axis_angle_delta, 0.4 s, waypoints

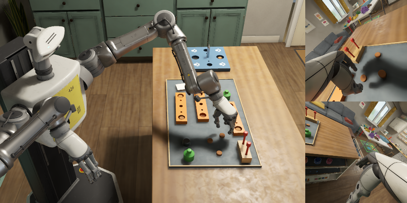R 379 -219 195, 0 0 -100, 98 -21 0, 104, tips 9 -10 133, 25 112 135, 7 113 135, -11 113 131. L 719 315 52, 3 0 -100, -96 27 -3, 27, tips 14 -21 134, 17 -81 135, 6 -46 80, -11 -43 71. Base. Camera 919 -731 1052, -36 68 -63, 89 45 -2

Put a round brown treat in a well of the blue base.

right position: 0.0 0.1 0.0; thumb: 0.0 0.0 0.0; index: 0.0 0.0 0.0; ring: 0.0 0.0 0.0
left position: 0.1 -0.8 -1.0; rotation: -0.64 -0.46 0.61 0.8; gripper: 2.7; thumb: 0.0 0.0 0.0; index: 0.0 0.0 0.0; middle: 0.0 0.0 0.0; ring: 0.0 0.0 0.0
base: 0.0 0.0 0.0
